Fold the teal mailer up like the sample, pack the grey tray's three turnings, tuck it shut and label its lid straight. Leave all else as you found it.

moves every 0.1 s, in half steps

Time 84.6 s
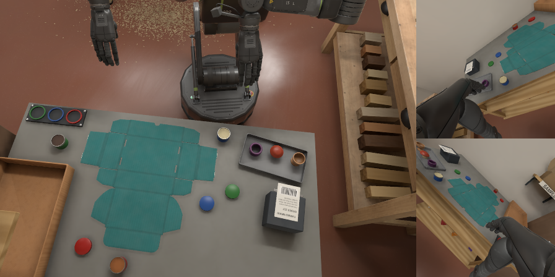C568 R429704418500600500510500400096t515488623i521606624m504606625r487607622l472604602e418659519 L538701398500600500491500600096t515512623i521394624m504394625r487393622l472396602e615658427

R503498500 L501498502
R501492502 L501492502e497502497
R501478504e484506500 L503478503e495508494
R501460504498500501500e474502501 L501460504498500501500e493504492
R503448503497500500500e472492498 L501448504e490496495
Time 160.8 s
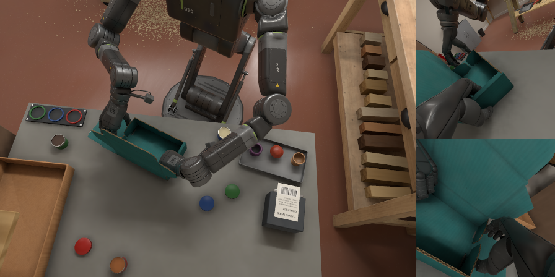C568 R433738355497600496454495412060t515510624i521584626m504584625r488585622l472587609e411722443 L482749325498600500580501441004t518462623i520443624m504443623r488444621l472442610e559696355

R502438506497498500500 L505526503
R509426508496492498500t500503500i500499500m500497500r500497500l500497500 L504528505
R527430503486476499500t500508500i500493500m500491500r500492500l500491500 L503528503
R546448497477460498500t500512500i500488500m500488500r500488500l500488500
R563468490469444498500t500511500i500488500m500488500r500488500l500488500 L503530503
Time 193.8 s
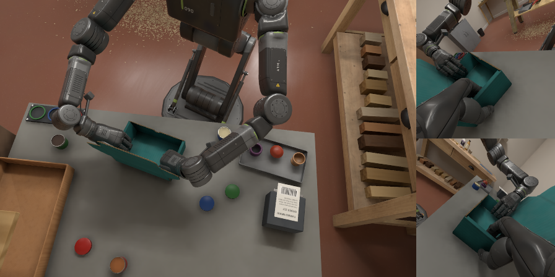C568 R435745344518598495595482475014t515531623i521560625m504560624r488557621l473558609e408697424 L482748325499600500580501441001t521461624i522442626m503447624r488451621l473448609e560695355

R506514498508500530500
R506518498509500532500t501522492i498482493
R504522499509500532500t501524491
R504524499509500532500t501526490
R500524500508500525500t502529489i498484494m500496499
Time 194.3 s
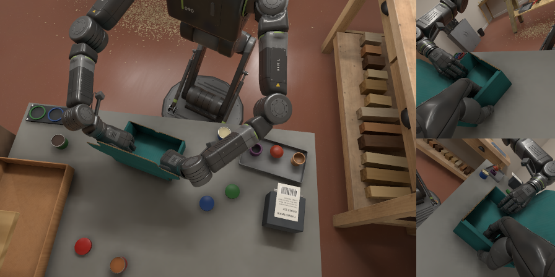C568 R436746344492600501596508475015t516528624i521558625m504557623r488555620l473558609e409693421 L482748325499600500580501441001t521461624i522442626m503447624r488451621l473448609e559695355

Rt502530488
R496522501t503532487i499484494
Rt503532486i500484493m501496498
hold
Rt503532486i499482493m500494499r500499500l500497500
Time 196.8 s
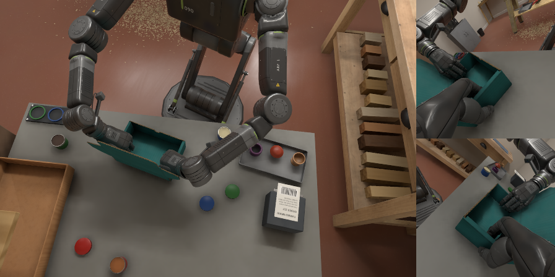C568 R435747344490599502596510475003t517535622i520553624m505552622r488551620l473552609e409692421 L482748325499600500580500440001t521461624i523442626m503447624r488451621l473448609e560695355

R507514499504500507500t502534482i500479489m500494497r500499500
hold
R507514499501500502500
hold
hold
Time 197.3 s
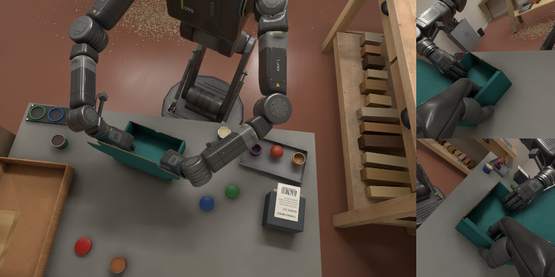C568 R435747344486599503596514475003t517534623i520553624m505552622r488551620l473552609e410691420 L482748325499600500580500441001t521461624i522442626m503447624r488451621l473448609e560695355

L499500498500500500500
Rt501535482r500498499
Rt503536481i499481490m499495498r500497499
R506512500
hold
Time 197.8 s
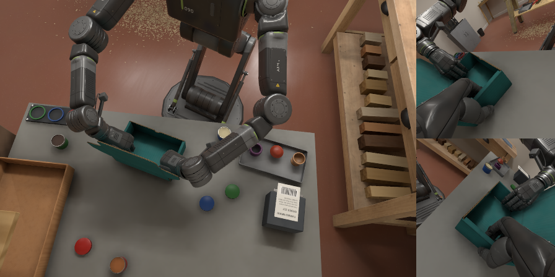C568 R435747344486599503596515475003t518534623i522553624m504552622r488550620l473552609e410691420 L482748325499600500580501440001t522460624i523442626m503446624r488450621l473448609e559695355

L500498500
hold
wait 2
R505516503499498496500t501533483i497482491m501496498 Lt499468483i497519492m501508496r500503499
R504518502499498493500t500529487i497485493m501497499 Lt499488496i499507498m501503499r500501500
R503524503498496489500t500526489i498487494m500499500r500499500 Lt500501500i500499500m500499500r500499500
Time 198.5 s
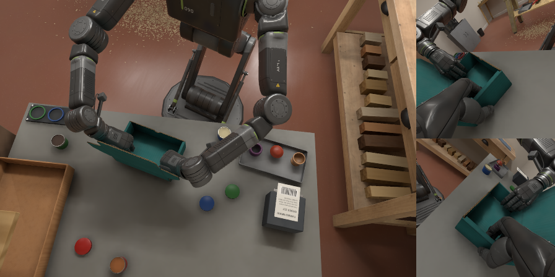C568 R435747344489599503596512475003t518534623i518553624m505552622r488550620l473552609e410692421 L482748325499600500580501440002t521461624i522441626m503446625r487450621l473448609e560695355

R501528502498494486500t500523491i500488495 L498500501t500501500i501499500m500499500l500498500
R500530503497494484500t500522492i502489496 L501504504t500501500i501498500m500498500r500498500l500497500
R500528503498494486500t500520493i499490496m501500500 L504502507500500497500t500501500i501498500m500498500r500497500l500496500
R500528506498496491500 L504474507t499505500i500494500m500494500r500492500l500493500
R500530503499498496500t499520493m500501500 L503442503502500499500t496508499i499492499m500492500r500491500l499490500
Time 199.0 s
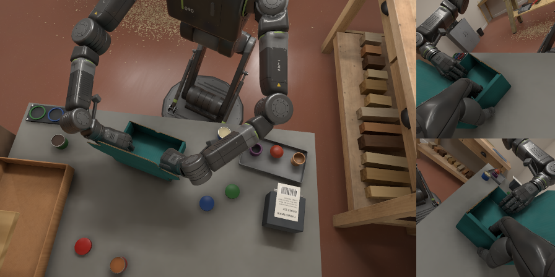C568 R435749343499600500598501479004t518533623i520552623m505552623r488549620l473552609e411694421 L483745326500600500580500440012t521466625i523436626m503441625r488444621l473442609e560695355

Rt499519493i500492497 L498414501t495507499i498495499r500490500l499490500
R500528503 L494412505501498504500t495502500i499501500m501498501r500495501l500495500
Rr500501500 L480422523503498516500t497502500i499501500m501498500r500495501l500495500
Rl500501500 L467438542508496527500i500502500e530506503
L455452564513494539500t499501500m500498500e539524511
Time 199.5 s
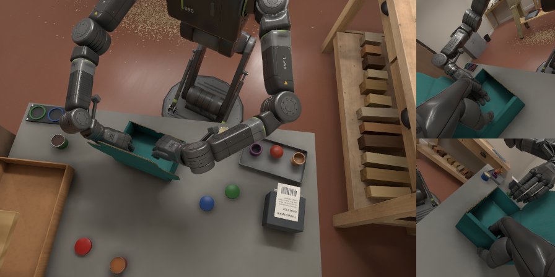C568 R435749343500600499598500479005t519533623i521551623m504553622r488550620l473553609e411694421 L478726332487599503581512442021t516472624i521435625m504435625r488435622l473432609e565691354

L445460574514492546500
L442466580514490549500
L440470577515490551500
L434480571514490546500
L427494559513492542500e487562527
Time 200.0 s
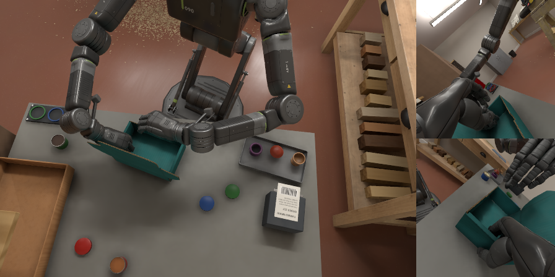C568 R435749343500600499598500479005t519532623i521551623m504553622r488550620l473553609e411694421 L461718351448585511572550452022t515472624i522435625m504435625r488434622l472432609e572703360

L415510548512494538500e464562529
L410524536509494535500e445564532
L407530531508494530500
L416530525507494526500
L447518515504496517500
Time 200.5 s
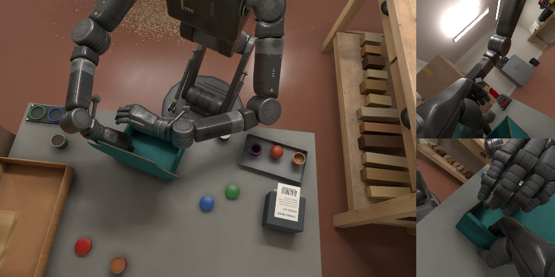C568 R435749343500600499598500479005t519533623i521552623m504553622r488550620l473553609e411694421 L440723360427567514558571460022t515472624i522435625m504435625r488434622l472432609e559718368

hold
hold
L502500499
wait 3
L500502497
hold
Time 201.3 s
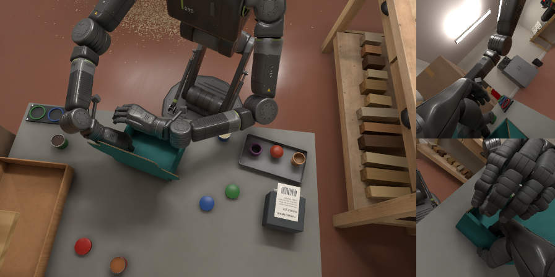C568 R435749343500600499598500479005t519533623i521552623m504553622r488550620l473553609e411694421 L438724360426566513557572460022t515472624i522435625m504435625r488434622l472432609e557720370

L500502497
hold
hold
Rt498515495i499495498m500501501 L496508498
R500526506t498512496i499496499m500502501 L492518499500502500500
R501522504t498511497i500497499r500501501l500501500 L490530501
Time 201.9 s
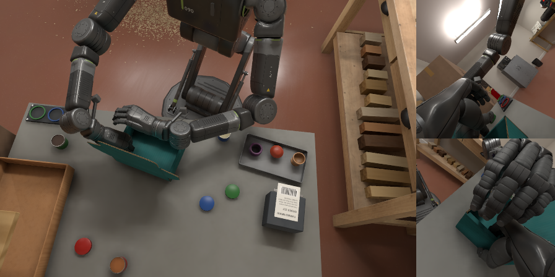C568 R435749343500600499598500479005t518532623i520551623m504554623r488550620l473553609e411694421 L438726360426566514557572460022t515472624i522435625m504435625r488434622l472432609e556721370

R500520503t498510498i500498500 L493536501
R500518503t498509498m500501501 L497536500
Rt498509498 L500534500
Rt498508497i500499500l499501500 L500538500t501506501
L498540501t501511503
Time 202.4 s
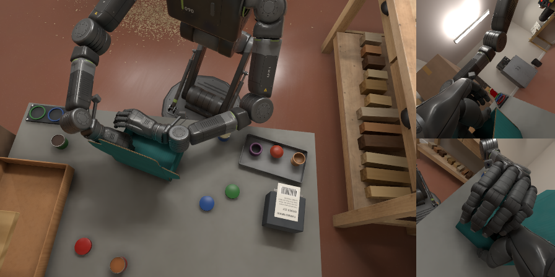C568 R435749343500600499598500479007t518531624i520551623m504554624r488551621l473555609e411694421 L437732360426565514556572460010t513460621i522435625m504435625r488434622l472432609e554724373

Rt498508498m500502501 L498542501t502516504
Ri500500501 L497544503t503522506e497508508
L497540503t504528507
L496536501t505534508
Lt506539508
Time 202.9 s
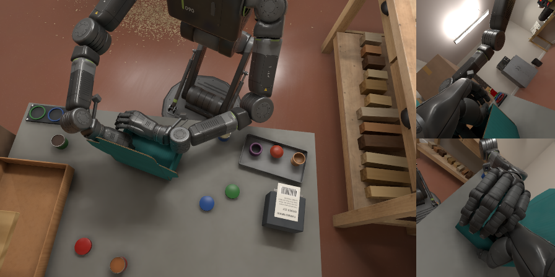C568 R435748343499600499598500479007t518530624i520550623m504554623r488551621l472555609e411694421 L438734360425565514556573459002t512452618i522435625m504435625r488434622l472432609e554724374

Lt507543508
Lt508547507
Lt509550506
Lt510552506
R497516503502500499500 L497532503t512551505
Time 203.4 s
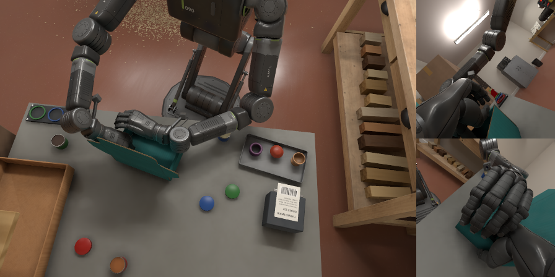C568 R435748343499600499598500479007t518530624i520550623m504554624r488551621l472555609e411694421 L437733360425565514555573459006t513456619i522435625m504435625r488434622l472432609e554724373

R498510504502504499500 L497520503t513550505
R501502504502508499500t499504499m500501500 L497498503t513549504
R501494504502510499500t500499500i500499500m500499500 L498470501t513546503
R503490503500508500500t501498500i500500499m500500499r500501500l500501500 L513450497t512542501
R503490503500506500500t501497500i500499499m500501500r500502500l500502500 L539444487
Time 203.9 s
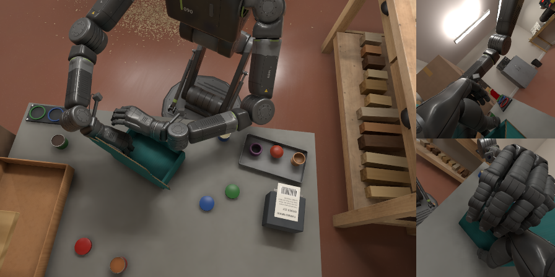C568 R435748344500600500596500473011t518530624i521557626m504555624r488551621l472556609e409695423 L437725359426566514557572460043t525493626i522435625m504435625r488434622l472432609e555721370

R503490503t500496500i500498498m500503500r500503500l500503500 L567450476t506519497e555474481
Rt500496500i500497498m500504500r500504500l500504500 L589462468t501505499e573478487
R504482502t499495500i500509500m500508501r500510500l500508500 L599472464502496496500t490505499i499498500m500497500r500496500l500496500
R504468502t498497500i500512501m500508501r500513500l500509500 L603482460504490486500t488493501i499500499m500498499
R505444503t498500500l500508500 L601488457506480476500t489495500i500496500m500497500
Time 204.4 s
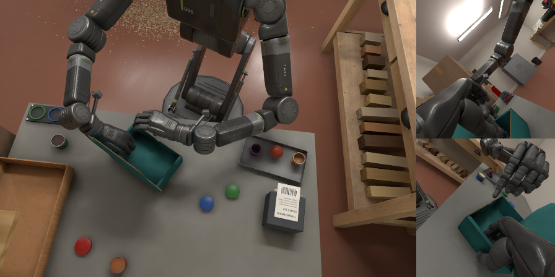C568 R436743344500600500596500473025t516524624i521563624m504564625r488564621l472566609e407694424 L460717350430570511563569464054t518503625i521434625m504433625r488431622l473428609e573716368

R505426506t498503500i500505501m500503501 L595496454508470467500t495488500m500498500
R504414510e481460503 L592500454510464460500t498489500e593422488
R499410514 L592500454509462455500t499488500e583412489
R487418527500506500500 L593500451509462455500t500486500e571416494
R469430540500518500500 L590502451509460455500t500485500
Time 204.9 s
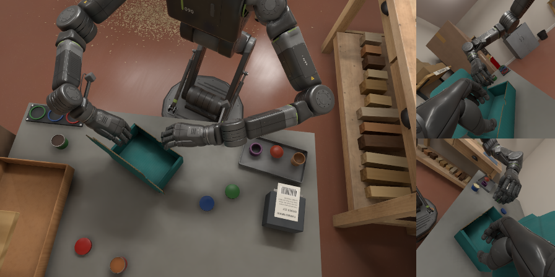C568 R435723347500600500595500470024t515527624i521566625m504566625r488567621l473568609e402685426 L485719337457590500590543492038t515484625i521431625m504431625r487430622l473428609e595697365

R450442555500536500500 L591502449510460454500t500495500i500502500m500501500
R438454562500552500500 L590500451510460454500t500494499i500504500m500502500
R436462567500564500500 L588502452510462457500t500498500i499500500m500499500
R436464567500568500500 L582502455507464459500t500496500i500498500m500499500
R439466564502568499500 L568502462506470468500
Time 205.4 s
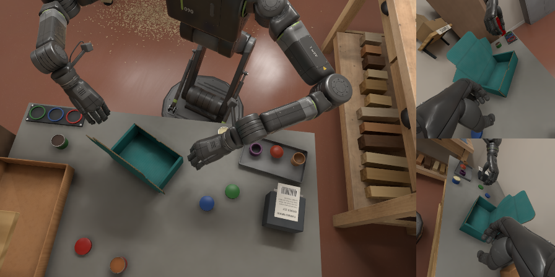C568 R419712363499600500570500428024t515527624i521566625m504566625r488567621l473568609e385683448 L508720325493600499596507526030t515476625i521431625m504431625r487430622l473428609e603685366

R444468557502562499500e461474592 L541500477504480478500
R459476541502546499500e476480566 L521500490
R477486523500524500500 L507500499500498494500
L503498500
R501500502500500500500
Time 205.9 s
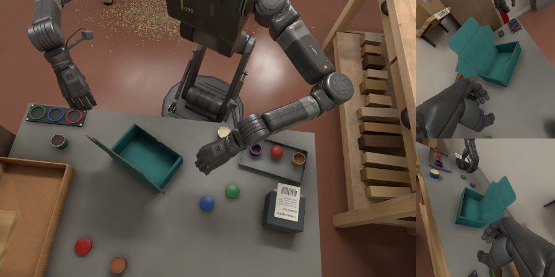C568 R412708369500600500548500413024t515527624i521566625m504566625r488567621l473568609e380679462 L513720323501600500595499532029t515475625i521431625m504431625r487430622l473428609e603683365

hold
hold
hold
R500498506
R500498506 L500496506
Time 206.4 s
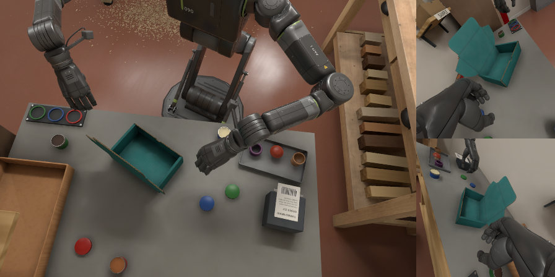C568 R413708370500600500549500413024t515527624i521566625m504566625r488567621l473568609e380679462 L513720323500600500595500532029t515475625i521431625m504431625r487430622l473428609e603683365

hold
R500498503
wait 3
Lt499503500i500496501m500499500
Lt499512502i501485503m500491502r500507497l501504500
Lt500525501i501477501m501480502r501524480l504520492
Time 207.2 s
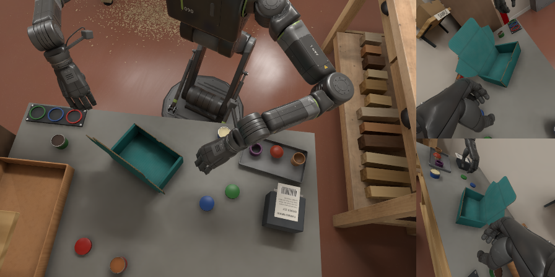C568 R412708370500600500549500413024t515527624i521566625m504566625r488567621l473568609e380679462 L512720323500600500595500532037t515479625i521425627m504429626r487432621l473429609e603683365

Lt500529499i502471498m502475502r502530458l507532474
Lt501522498m502474499r503519456l505527458
Lt500513498i501490498m502481498r501506469l502512461
Lt500507498i501496499l500502480
Li500497499l500499492
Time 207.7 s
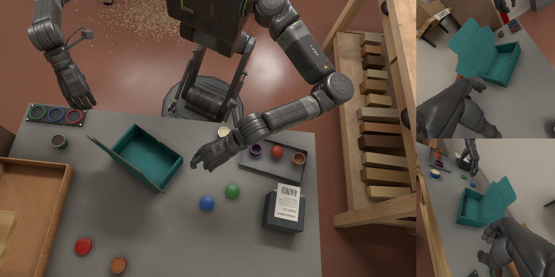C568 R412708370500600500549500413024t515527624i521566625m504566625r488567621l473568609e380679462 L512720323500600500595500532096t515510624i524396625m506395626r490461571l479462563e603683365

Lr500499496
Rt500498501i501504501m500502500 Lr500499496
Rt500487503i501516503m500510502r500491495l501497500 Ll500500499
Rt500473501i502529501m501524502r501476478l504484492
Rt500467498i502531498m502533500r502475462l507471474
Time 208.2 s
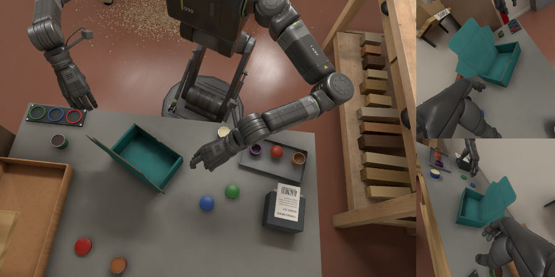C568 R412708370500600500549500413050t515514627i522582628m504577627r489555614l474563607e380679462 L512720323500600500595500532096t515512623i523394624m507394626r490460566l478461560e603683365

Rt500473496i502522497m502530498r501484456l505475457
Ri501512497r501496469l502488464
Rr501500484
hold
Rl501500498
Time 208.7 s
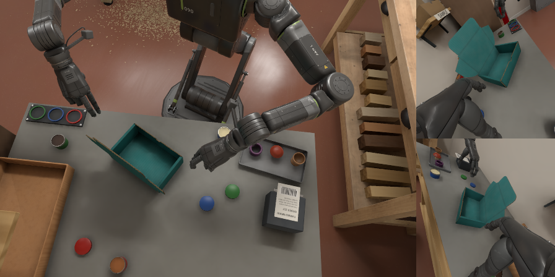C568 R412708370500600500549500413096t515488623i523601626m506607625r490539567l479538563e380679462 L512720323500600500595500532096t515512623i523394624m507394626r490460566l478461560e603683365

Rr500501499l501500498
hold
Rl500500498
hold
hold
Rl500501499
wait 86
L486496499499504511500t500491501i500504501m500504499
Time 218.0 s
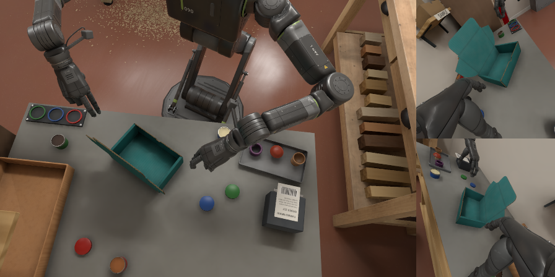C568 R412708370500600500549500413096t515488623i523603625m506607625r490540566l479539560e380679462 L512720323500600500595500532096t515512623i523394624m507394626r490460566l478461560e603683365

L466494495498510523500t500485501i500510501m500510499
L441492490496516538500t500484501i500512501m500512500
L419490486494522551500t500487500i500512500m500513500
L410490483492526558500t500493500i500511500m500513500
L409492481492528560500t500495500i500501500m500502500
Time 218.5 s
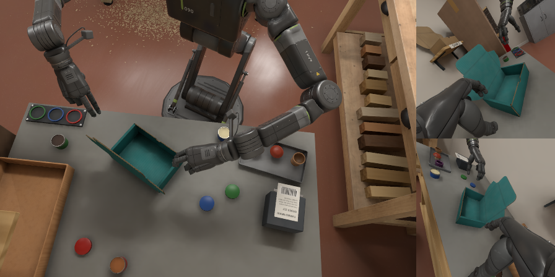C568 R412708370500600500549500413096t515488623i524603625m506607625r490540566l479539560e380680462 L493718319463593499592537514064t515492624i523412626m506413625r490460566l478461560e598691365

L413498483493526562500t500490500i500503500m500503500r500500498l501499498
L416504489493526562500t500499500i500503500m500503500r500500499l501500500
L428514497494524553500t500497500i500502500m500503500
L440520502494520545500t500504500i500503500m500503500r500500501l500500501
L461516504494512529500m500501500
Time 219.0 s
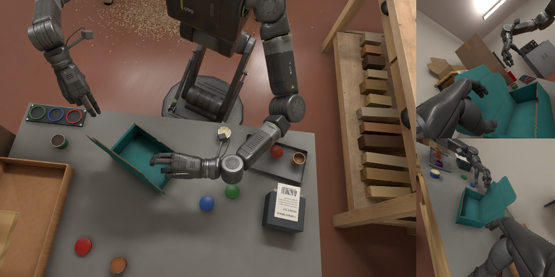C568 R412708370500600500549500413096t515488623i524603625m506607625r490540566l479539560e380679462 L474720317426567507567574496058t515489624i523415626m506415625r490460566l479461560e578712366

L481508503496506514500
L497502503498502504500
L501502502
L501510502e500500500
L500520503e498504501
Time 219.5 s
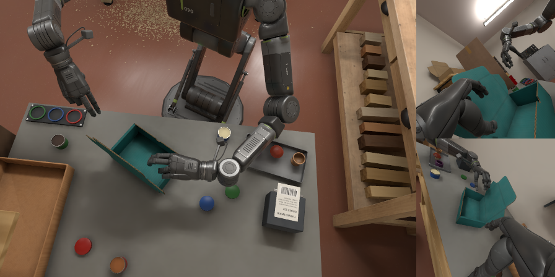C568 R412708370500600500549500413096t515488623i524604625m506607625r490540566l479539560e380679463 L472722318424564508564577494059t515490624i523416626m506415625r490460566l479461560e574715367

L500530503e495508504
L500534503
L501532502
L501532502
L501536502t499506500
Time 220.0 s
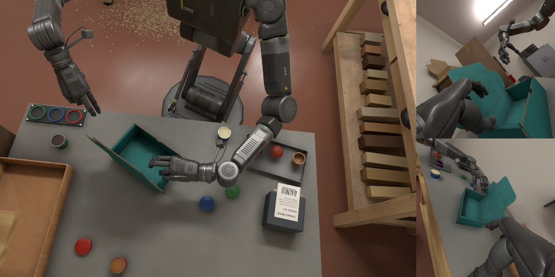C568 R412708370500600500549500413096t515488623i524604625m506607625r490540566l479539560e380679462 L472728318423564507564577494049t516480624i523416626m506415625r490460566l479461560e573717369

L501540502t499512501
L498538501t498517501
Lt498523501
L497518500t498526501
L498502501t498530500
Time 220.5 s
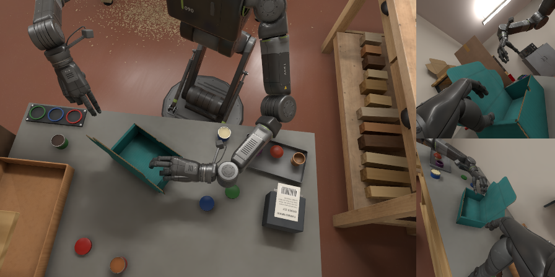C568 R413708371500600500549500413096t515488623i524604625m506607625r490540566l479539560e380680462 L472729318424564507564576494045t516476624i523416626m506415625r490460566l479461560e572717369

L503478500t498533499
L511458501t498532497
L528444502t501526496e534480494
L538440504t501510498e540476494
L532454504t501488502
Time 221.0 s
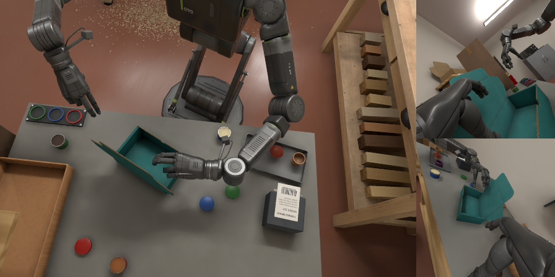C568 R412708370500600500549500413096t515488623i524604625m506607625r490540566l479539560e380680462 L477718318424565507564576494079t514510622i523416626m506415625r490460566l479461560e578714367

L518474505t501481503
L505488503
hold
Lt500497500
hold
hold
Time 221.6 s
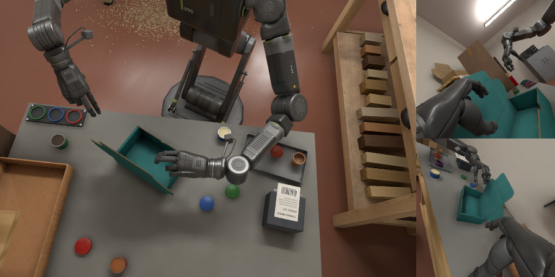C568 R412708370500600500549500413096t515488623i524604625m506607625r490540566l479539560e380680462 L478716318424564508564577494060t515491624i523416626m506415625r490460566l479461560e580712367

hold
hold
L503500500
hold
hold
hold
hold
L501498502
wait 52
R492486512t500509502i500497501m500496500 L518500505500494494500t500503500i500496500m500497500
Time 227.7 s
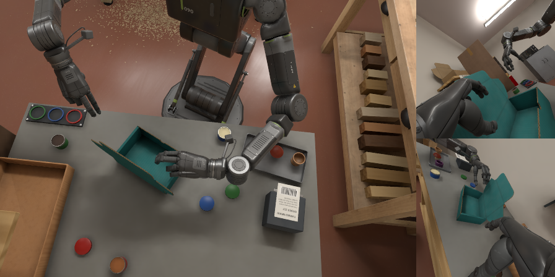C568 R412708370500600500549500413096t515488623i524604625m506607625r490540566l479539560e380679463 L479717318424564508564577494060t515491624i523416626m506415625r490460566l479461560e580712368

R483472526t500515502i500491501m500491500 L537504512504486486500
R470456542t500517501i500489500m500488500 L565508523509476476500
R466450549t500512500m500488500 L586510531512468468500
R470458539t500511500i500497498m500488500 L598512534514462464500
R483474523t500512500i500495499m500488500 L598512534515462463500e618392532
